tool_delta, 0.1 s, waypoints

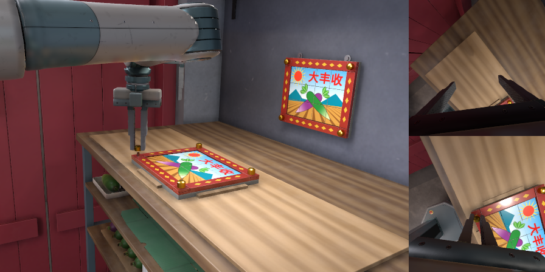R -182 285 995, 0 100 0, 100 0 2, 19. L -151 178 1289, 1 100 0, 100 -1 1, 128. Base. Camera 350, 1 24 97, 100 -4 0

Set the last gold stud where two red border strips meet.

R502499501501501501482 L500500500501501500501 B499500500
